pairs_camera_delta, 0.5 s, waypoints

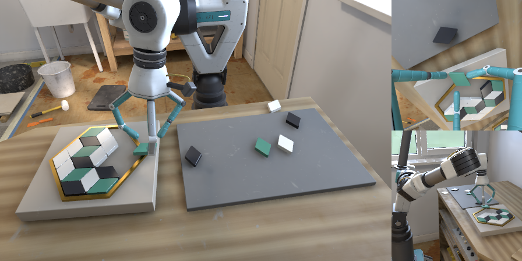R -108 41 619, -11 82 56, -74 31 -60, 48, tips 0 -30 169, 27 15 168, -26 15 168. Base. Camera 458, -5 -77 -63

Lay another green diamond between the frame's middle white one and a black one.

position x=-3 y=+15 z=+8 rotation rx=-1.2 ry=-0.7 rz=-0.5 grip=+1 thumb thumb_x=+0 thumb_y=+0 thumb_z=+0 index index_x=+0 index_y=+0 index_z=+0 middle middle_x=+0 middle_y=+0 middle_z=-1 | base forward=+0 left=+0 turn_left=+0.0
